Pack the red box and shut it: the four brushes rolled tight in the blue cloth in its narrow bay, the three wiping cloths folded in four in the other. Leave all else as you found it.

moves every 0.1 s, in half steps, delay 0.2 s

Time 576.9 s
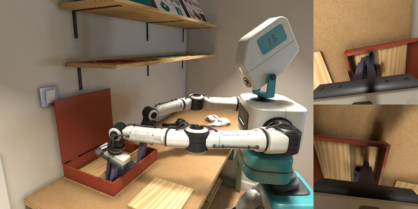C515 R476647513478597495582516445000e554577557 L447646466478596517417472548014e533580433

hold
hold
hold
hold
hold
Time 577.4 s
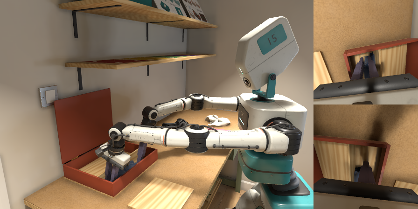C515 R476647513478597495582516445000e554577557 L447646466478596517417472548017e533580433

hold
hold
hold
hold
hold
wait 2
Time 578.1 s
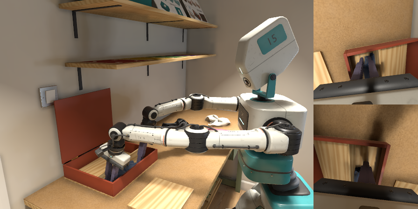C515 R476647513478597495582516445000e554577557 L447646466478596517417472548017e533580433

hold
R502492504497498501508 L498490499
R505482508493496500516 L499476497500502500503
R506468513487496501500 L502460497
R509460515485494502526e510480556 L506450494503502499510
R509456515482494503500 L511448490506502499500
R506454513481494504519 L516448489508502498509e502468459
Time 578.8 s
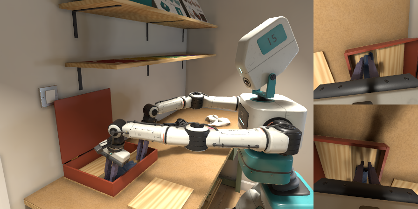C515 R477643514477597489583513446016e555575563 L447641466478596517417472548020e533578432

R505454510480494506500 L518450490511502498500
R505454510480494506509 L518452490511502498504
R502462508482494505500 L515460491508504498500
R501474506488496504500 L511472493506502499500
R501488503 L504486498
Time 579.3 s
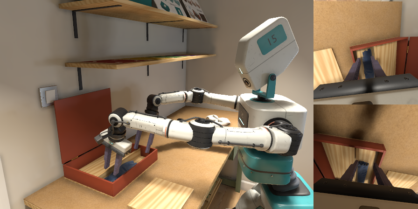C515 R478630518474592471586508449060e559572578 L451627463479595525418470548040e535570421

L501496498501500498500
hold
hold
hold
hold
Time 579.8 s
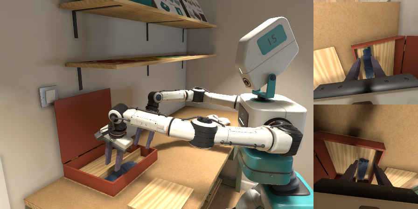C515 R478627519472590465586507450060e561573582 L452623462481594528418469548040e535569419

hold
hold
hold
hold
hold
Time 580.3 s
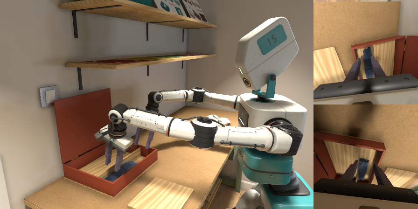C515 R478627519473590465586507450060e560573582 L452623462481594527418469548040e535569419

hold
hold
hold
hold
B500500497
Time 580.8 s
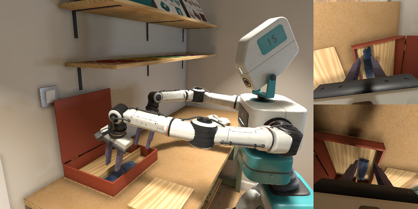C515 R478627519473590465586507450060e560573582 L452623462481594527418469548040e535569419

B499500488
B498500474
R501500503 L500500504 B497500459
R502500504 L501500506 B497500447
B496500438
L499498502 B495500432
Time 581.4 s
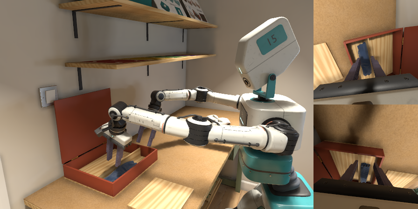C515 R482627530470590468582507444060e568573587 L451623475483594529421469554040e531569427

R500498500 L499498502500502500500 B495501428
B495501428
R500500500 B495500432
B496500438
B497500447
